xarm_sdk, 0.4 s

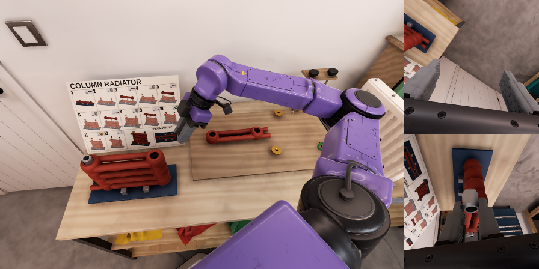R 446 -181 248, 10 48 -87, -98 20 0, 24. L 469 372 460, 0 0 -100, 0 100 0, 94. Base. Head -33 52. Camera 114 -41 695, 52 -34 -78, -54 -84 0
right.set_servo_cartesian([446.2, -180.6, 247.7, -179.8, 29.7, -101.7])
right.set_gripper_position(217)
left.set_servo_cartesian([468.9, 371.8, 460.4, 179.9, 0.0, -180.0])
left.set_gripper_position(850)
base.move(0.0, 0.0, 0.0)
head.move(-32.9, 51.7)

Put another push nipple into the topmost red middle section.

right.set_servo_cartesian([460.8, -88.7, 262.3, -179.9, 30.0, -87.3])
right.set_gripper_position(117)
left.set_servo_cartesian([468.8, 372.1, 460.3, 180.0, 0.0, -180.0])
base.move(0.1, 0.0, 0.0)
head.move(-32.8, 51.7)
